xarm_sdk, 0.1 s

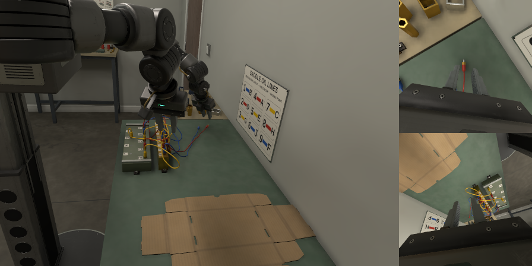R 445 -317 1184, 13 38 -91, -94 33 0, 27. L 706 254 978, 35 35 -87, 71 -71 0, 28. Base. Camera 381 -971 1496, 21 87 -44, 98 -19 9
right.set_servo_cartesian([444.6, -316.5, 1183.8, 179.8, 24.0, -109.6])
right.set_gripper_position(207)
left.set_servo_cartesian([706.3, 254.3, 978.0, 180.0, -30.0, 44.9])
left.set_gripper_position(219)
base.move(0.0, 0.0, 0.0)

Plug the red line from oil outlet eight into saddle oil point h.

right.set_servo_cartesian([444.6, -316.7, 1183.8, 179.8, 24.0, -109.6])
left.set_servo_cartesian([704.8, 255.1, 978.0, 180.0, -30.0, 41.2])
